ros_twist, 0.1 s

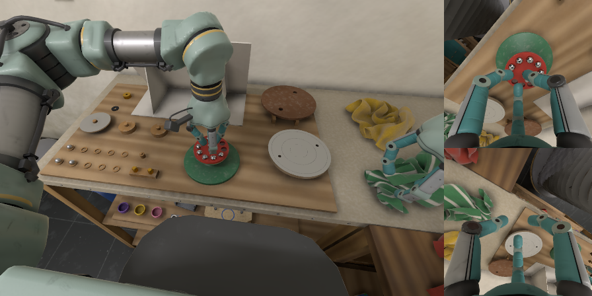R 325 -295 1047, 0 0 -100, 0 100 0, 40, tips 0 -28 146, 24 14 147, -24 14 147. L 423 84 982, 0 0 -100, 19 98 0, 20, tips 0 18 147, 15 -9 147, -16 -9 147. Base. Head 8 50. Camera 102 8 1357, 63 9 -77, 14 -99 0

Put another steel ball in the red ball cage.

right_twist: {linear: {x: 0.000, y: 0.000, z: 0.000}, angular: {x: 0.00, y: 0.00, z: 0.00}}
right_gripper: {position: 0.040}
right_thumb: {thumb_x: 0.000, thumb_y: 0.000, thumb_z: 0.000}
right_index: {index_x: 0.000, index_y: 0.000, index_z: 0.000}
right_middle: {middle_x: 0.000, middle_y: 0.000, middle_z: 0.000}
left_twist: {linear: {x: -0.031, y: 0.283, z: -0.032}, angular: {x: -0.02, y: -0.01, z: -0.88}}
left_gripper: {position: 0.022}
left_thumb: {thumb_x: 0.000, thumb_y: 0.000, thumb_z: 0.000}
left_index: {index_x: 0.000, index_y: 0.000, index_z: 0.000}
left_middle: {middle_x: -0.011, middle_y: -0.009, middle_z: 0.000}
cmd_vel: {linear: {x: 0.000, y: 0.000}, angular: {z: 0.00}}
head: {pan: 0.00, tilt: 0.00}
